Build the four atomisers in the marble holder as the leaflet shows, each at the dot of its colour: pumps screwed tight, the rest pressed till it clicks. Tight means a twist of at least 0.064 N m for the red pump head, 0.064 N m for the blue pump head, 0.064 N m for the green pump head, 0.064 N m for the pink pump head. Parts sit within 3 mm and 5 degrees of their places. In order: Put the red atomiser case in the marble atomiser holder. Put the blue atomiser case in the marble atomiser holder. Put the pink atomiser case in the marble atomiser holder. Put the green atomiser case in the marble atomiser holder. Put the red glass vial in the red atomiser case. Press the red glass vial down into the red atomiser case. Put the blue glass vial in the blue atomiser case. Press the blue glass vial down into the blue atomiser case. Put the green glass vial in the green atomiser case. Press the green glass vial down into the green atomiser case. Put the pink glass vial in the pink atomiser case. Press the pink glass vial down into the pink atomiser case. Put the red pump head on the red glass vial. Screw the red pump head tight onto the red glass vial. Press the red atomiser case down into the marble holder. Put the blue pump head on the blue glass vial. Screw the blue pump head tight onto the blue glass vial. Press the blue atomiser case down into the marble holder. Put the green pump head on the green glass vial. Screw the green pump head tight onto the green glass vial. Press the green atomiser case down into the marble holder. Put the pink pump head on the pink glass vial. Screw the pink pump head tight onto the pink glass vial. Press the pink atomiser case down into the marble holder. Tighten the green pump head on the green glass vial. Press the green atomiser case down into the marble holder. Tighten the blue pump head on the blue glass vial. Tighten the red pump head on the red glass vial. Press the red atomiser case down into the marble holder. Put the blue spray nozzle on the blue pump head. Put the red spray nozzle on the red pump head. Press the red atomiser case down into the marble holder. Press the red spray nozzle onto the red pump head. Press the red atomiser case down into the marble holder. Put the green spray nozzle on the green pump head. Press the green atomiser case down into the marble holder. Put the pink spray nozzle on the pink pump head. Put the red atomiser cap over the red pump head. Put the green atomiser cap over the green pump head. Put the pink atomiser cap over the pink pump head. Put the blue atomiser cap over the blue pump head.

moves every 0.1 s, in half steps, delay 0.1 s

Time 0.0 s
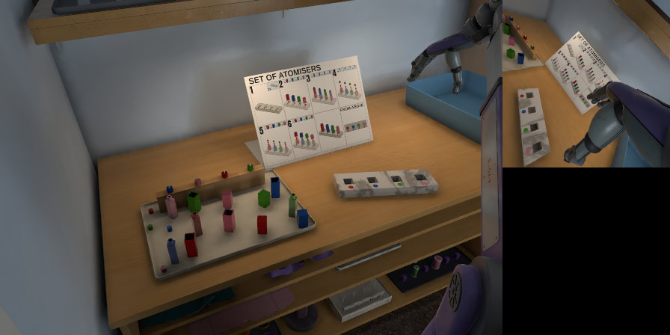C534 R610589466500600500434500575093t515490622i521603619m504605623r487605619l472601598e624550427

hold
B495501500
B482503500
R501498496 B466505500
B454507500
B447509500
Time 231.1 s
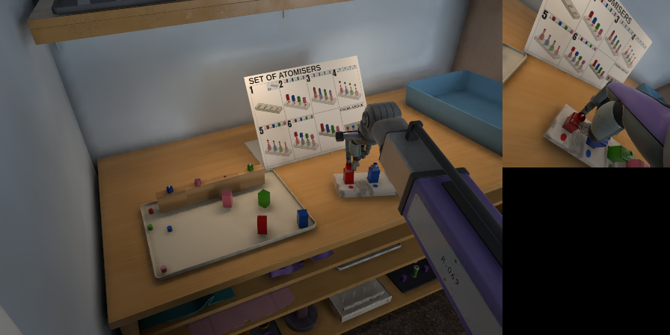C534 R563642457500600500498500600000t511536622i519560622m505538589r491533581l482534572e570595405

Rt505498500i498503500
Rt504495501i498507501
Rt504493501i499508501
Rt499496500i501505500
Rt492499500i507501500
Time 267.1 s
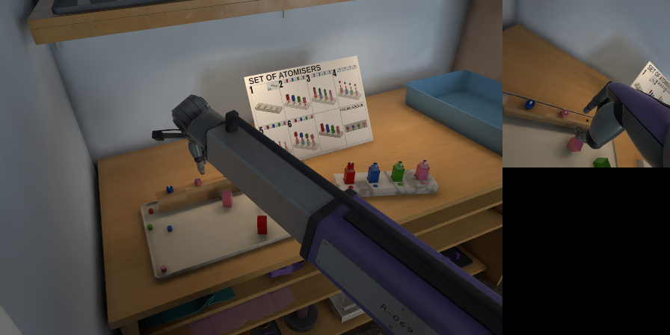C534 R458630446501600500499500600012t515526622i515569623m506536587r492531579l482532571e481583399

R395526490
R411532491
R440534493
R468528495499498502500
hold
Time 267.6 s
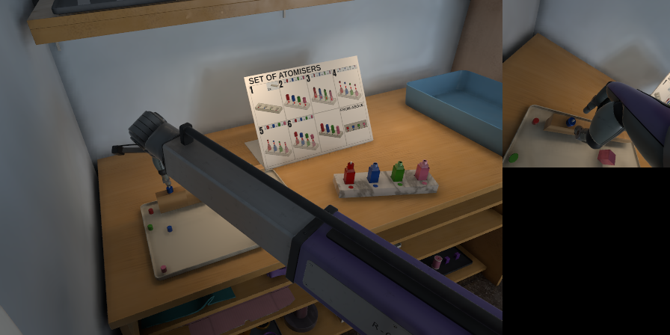C534 R436637444501600500499500600012t515526622i515569623m506536587r492531579l482532571e459589399

hold
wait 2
R502498501
hold
R504498501
hold
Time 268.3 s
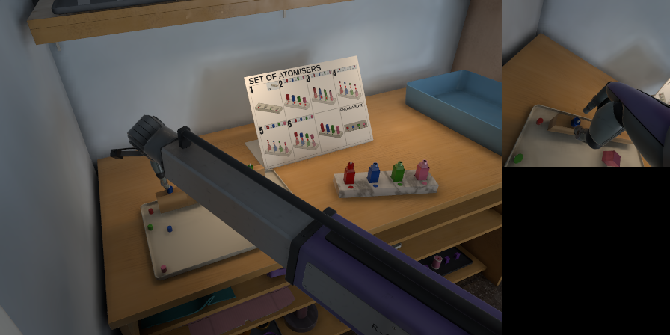C534 R435638443500600500498500600012t515526622i515569623m506536587r492531579l482532571e458591399

hold
hold
R502510499
R502520499
R502528499
R502526501
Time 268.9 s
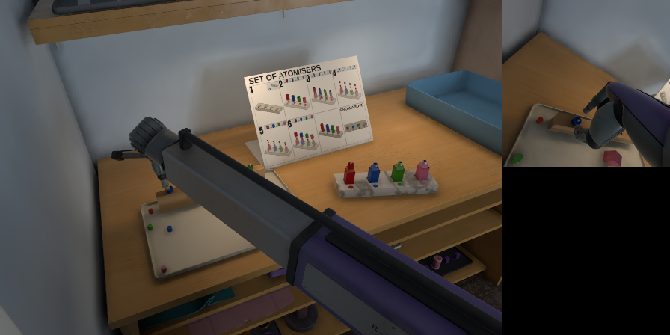C534 R436640443500600500498500600012t515526622i515569623m506536587r492531579l482532571e459593399

R502522499
R502514501
R502506499
hold
hold
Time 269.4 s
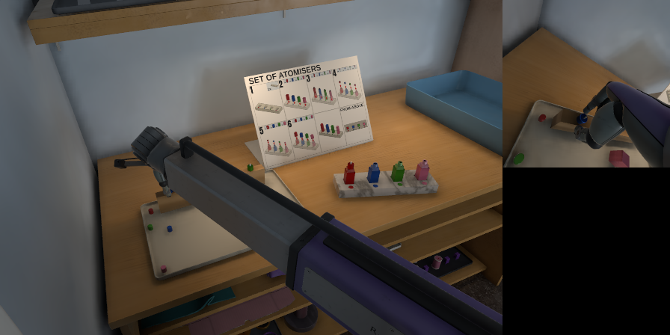C534 R436646443500600500498500600012t515526622i515569623m506536587r492531579l482532571e459597399

hold
Rt500505500i501495500
Rt500506500i501493499
Rt500506500
Rt500505500
Rt500505500i500501500
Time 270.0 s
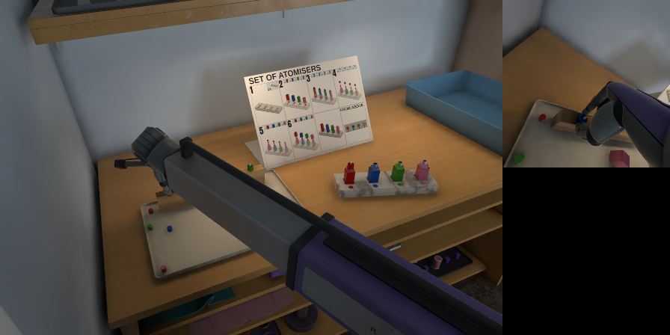C534 R436646443500600500498500600003t515531622i516562622m506536587r492531579l482532571e459597399

Rt500501499i500505500
Rt500504498i500499500m500500498r500499498l501500499
Rt501508496i501493499m500498496r500499496l501499496
Rl502499496
Rm501498496r500499496l502499496
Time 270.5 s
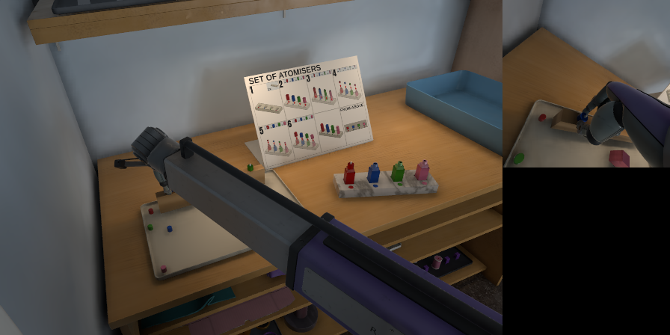C534 R436646443500600500498500600000t516535621i516564622m506536585r492531577l482532569e459597399

Rt500507498m501498496r500499496l502500496
Rm501498496r500499496l501499496
Rm500499496r500499496l501499496
R502494501i501493498m500499496r500499496l500499496
R502474501m500499496r500499496
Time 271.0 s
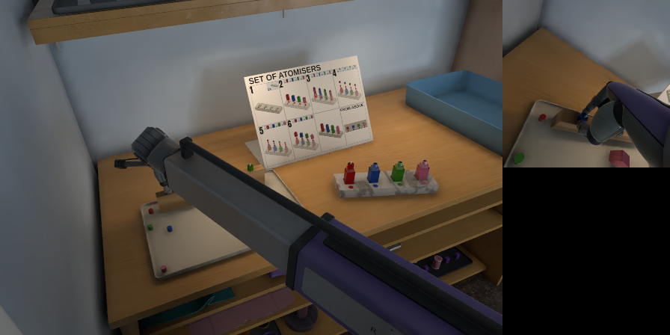C534 R436646443500600500498500600000t515536621i516564622m507533579r492529571l484530562e459597399

R502448501m500499496r500499496l500500498
R504416499t501507498m500499496r500499496l500501498
R513400500
R547402503m500500497r500500496
R583424508
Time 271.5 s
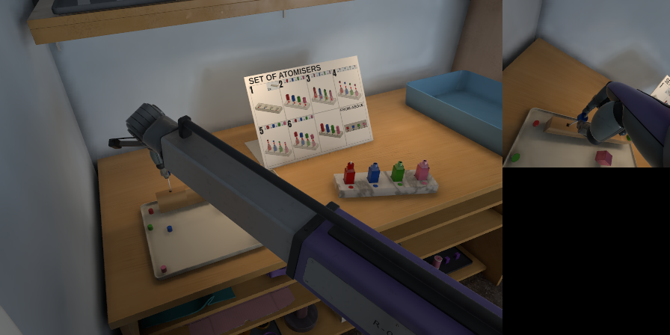C534 R437629444500600500498500600000t515536621i516564622m507531573r492528567l483531558e459585399

R610448509
R620462510m500501498r500501498l501500500
R622474509
R624480509
R624486509
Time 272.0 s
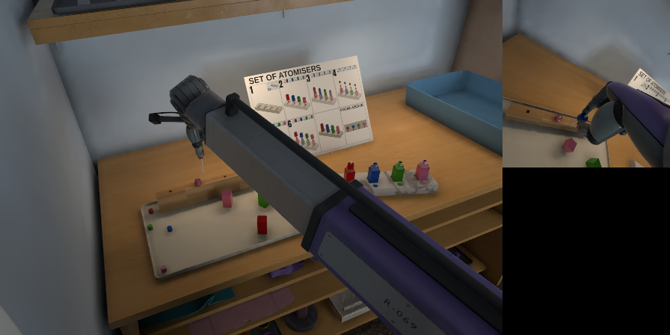C534 R463619446500600500498500600000t515536621i516564622m507533570r492529565l484531557e481575400

R626490510
R624494509
R626496510
R624498509
R624498509
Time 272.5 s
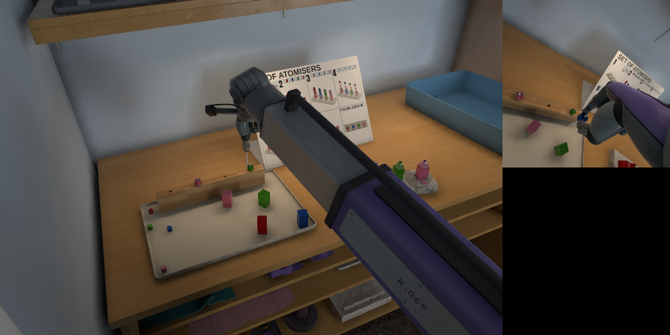C534 R493617449500600500498500600000t515536621i516564622m507533570r492529565l484531557e508574400

R626498510
R624498509
R624498509502502499500
R624498509
R622498509
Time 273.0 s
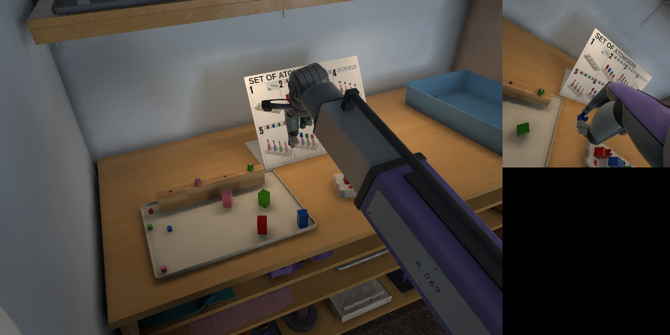C534 R520617452500600500498500600000t515536621i516564622m507533570r492529565l484531557e534574401

R624498509
R624498509
R624498509
R622502509
R622506509
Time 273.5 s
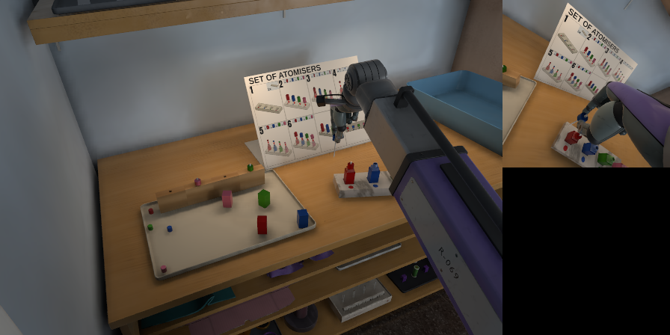C534 R553617455500600501498499600000t515536621i516564622m507533570r492529565l484531557e559574403

R621512508
R614520509
R586526506
R555528504
R525518501
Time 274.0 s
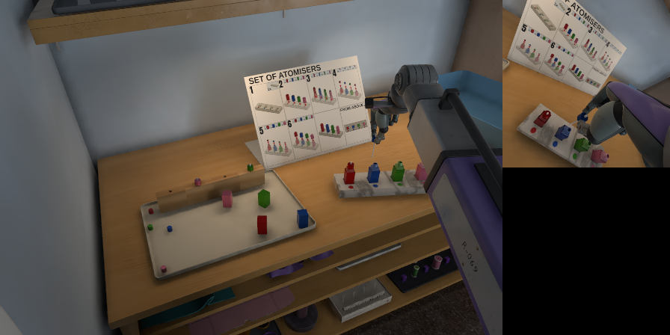C534 R578622457500600501498499600000t515536621i516564622m507533570r492529565l484531557e582578405

R511508499
hold
hold
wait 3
R497500497
hold
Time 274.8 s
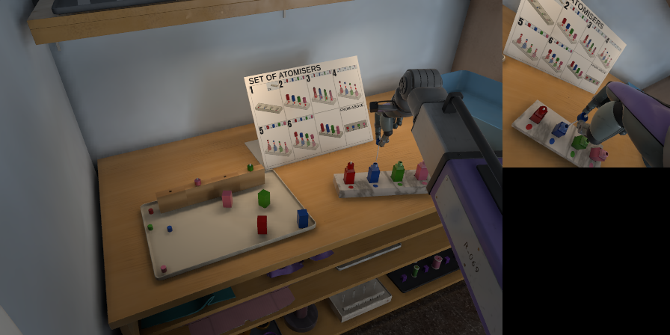C534 R581624457500600501498499600000t515536621i516564622m507533570r492529565l484531557e584580405

hold
hold
R501516498502500501500
R501534496504500501500
R501548496
R501548498
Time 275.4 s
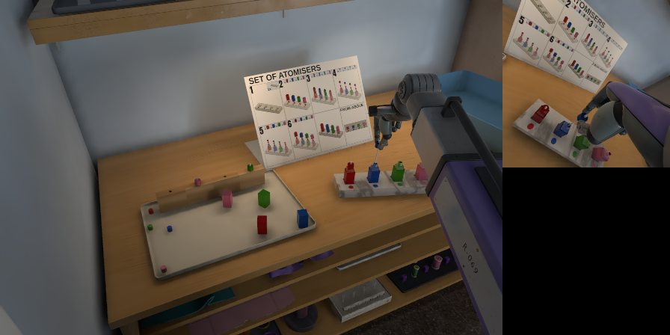C534 R580626457500600501498499600000t515536621i516564622m507533570r492529565l484531557e584583404

R500544500
R501538498
R501528498
R501520498t502507498i500493499r499500498
R500510500
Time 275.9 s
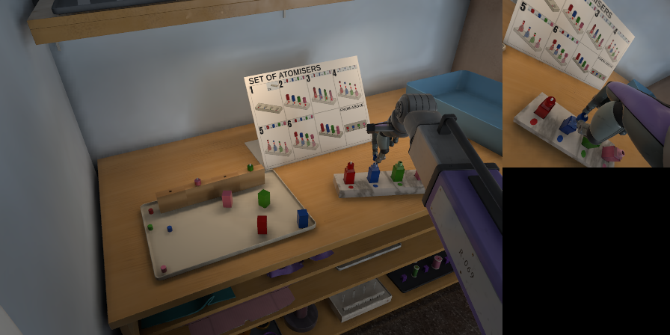C534 R580637457499600502498498600000t515536621i516564622m507533570r492529565l484531557e584592403

hold
hold
hold
R501500498507500496500
R501502496512500493500
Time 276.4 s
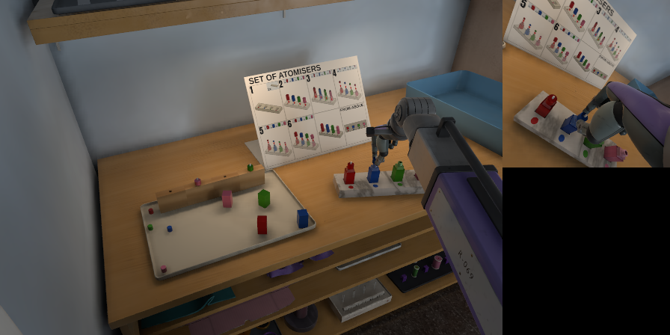C534 R580639457500600502498498600000t517536621i515564622m507533570r492529564l483531557e584593403

hold
hold
hold
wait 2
Rt499507498i501492499
hold
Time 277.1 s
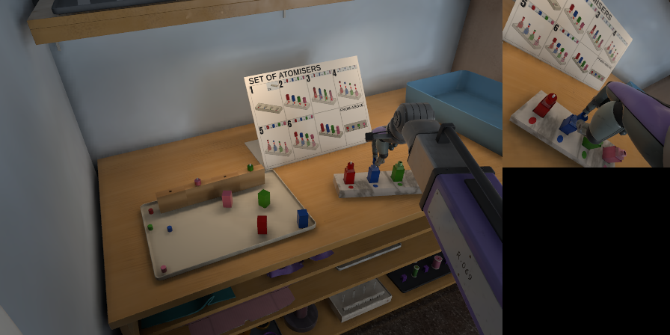C534 R581639457502600508498492600000t517536621i515564622m507533570r492529564l483531557e583594400

R499500498
R499502498t500509497i501491498
R501504498
R500506500
R500506500
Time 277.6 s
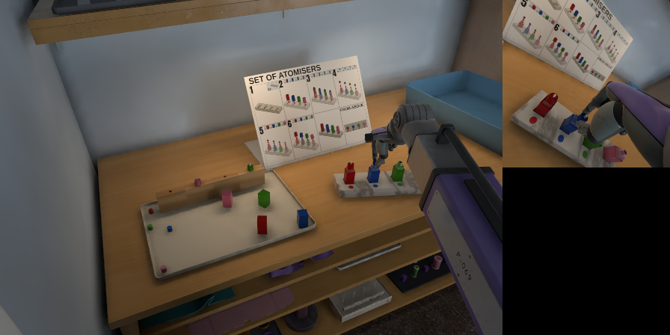C534 R580639457502600508498492600000t515535622i516563622m507533570r492529564l483531557e583595400

R500498500
hold
Rt502510497
hold
hold
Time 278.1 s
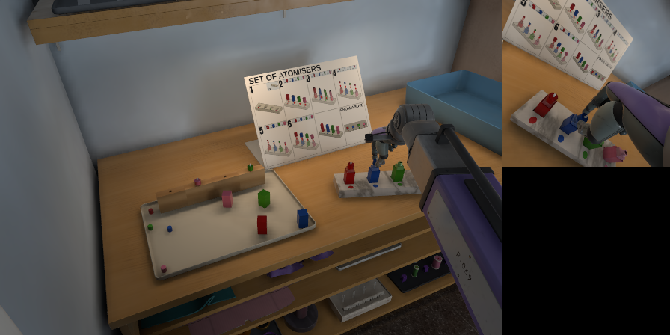C534 R581640457502600508498492600000t515535622i516563622m507533570r492529564l483531557e583595400

hold
R501494498
R501492498
R501492498
hold
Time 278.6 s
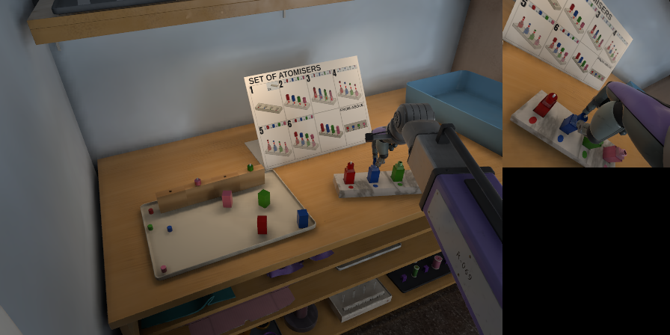C534 R581639457502600508498492600000t515536622i516564622m507533570r492529564l483531557e583594400

hold
R500498500
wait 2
R498500501498500499500
R497500503496500499500
hold
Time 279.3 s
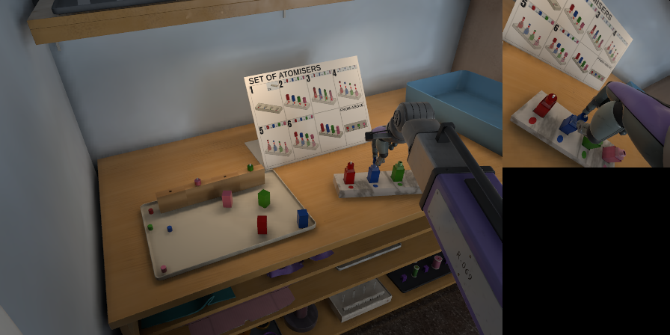C534 R580639457503600507498493600000t515536622i516564622m507533570r492529564l483531557e583594401

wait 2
R501500498
hold
R501502498
R500504500
R500504500
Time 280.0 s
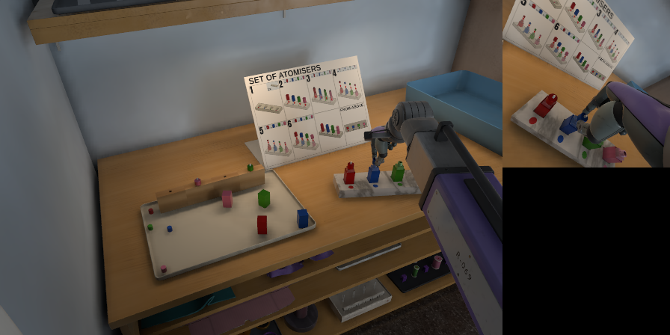C534 R580639457503600506498494600000t515536622i516564622m507533570r492529564l483531557e583594402

R500504500
R501506498
R500498500
hold
R500498500
